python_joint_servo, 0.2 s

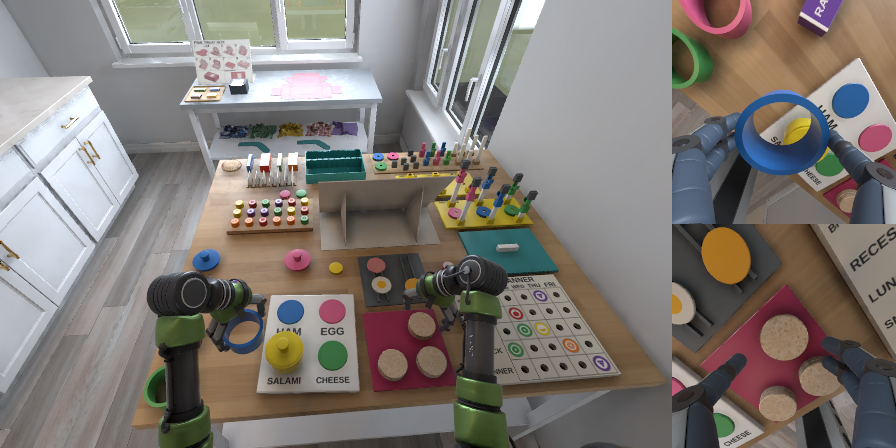R joints 14 6 110 -143 97 -59, 511 -257 943, 0 0 -100, -56 -83 0, 82, tips 0 -50 146, 12 49 147, -12 49 147. L joints 5 1 127 31 -99 141, 465 197 1007, 0 0 -100, 68 -73 0, 86, tips 0 52 145, 12 -51 146, -12 -52 146. Torso joints 683. Base. Camera 115 -4 1691, 70 -3 -71, -5 -100 0
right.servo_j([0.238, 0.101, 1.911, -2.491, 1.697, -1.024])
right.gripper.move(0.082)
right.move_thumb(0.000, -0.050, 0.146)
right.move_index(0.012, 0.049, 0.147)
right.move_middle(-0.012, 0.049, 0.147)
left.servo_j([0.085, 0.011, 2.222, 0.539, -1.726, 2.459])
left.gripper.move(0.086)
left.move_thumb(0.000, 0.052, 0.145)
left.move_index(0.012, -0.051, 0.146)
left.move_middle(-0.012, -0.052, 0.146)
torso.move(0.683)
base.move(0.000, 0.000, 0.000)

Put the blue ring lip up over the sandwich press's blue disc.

right.gripper.move(0.083)
left.servo_j([-0.017, 0.100, 2.071, 0.496, -1.625, 2.494])
left.gripper.move(0.071)
left.move_thumb(0.000, 0.049, 0.145)
left.move_index(0.012, -0.048, 0.146)
left.move_middle(-0.012, -0.049, 0.147)
